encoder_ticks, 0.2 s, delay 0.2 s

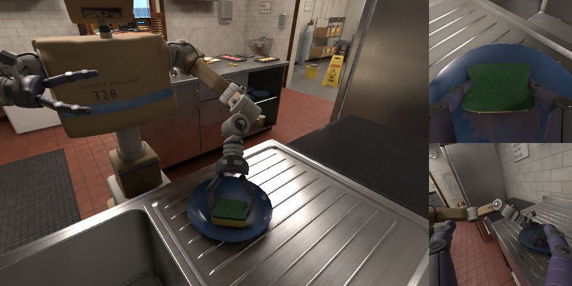R joints 56 83 -46 144 -12 11 -158, 324 -131 1215, 34 94 -7, 89 -35 -30, 126, tips 0 -74 146, 0 74 147. L joints 58 21 -50 74 -51 -26 153, 592 81 921, 54 -51 -67, -69 -73 0, 70, tips 0 42 146, 0 -45 147. Torso joints 506. Camera 895 -186 1369, -69 50 -51, 59 81 0
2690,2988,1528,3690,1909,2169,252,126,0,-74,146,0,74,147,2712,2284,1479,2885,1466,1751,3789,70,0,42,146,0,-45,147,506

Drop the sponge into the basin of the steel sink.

2691,2987,1528,3690,1908,2169,252,126,0,-74,146,0,74,147,2665,2351,1482,3038,1446,1715,3863,47,0,33,145,0,-29,145,506
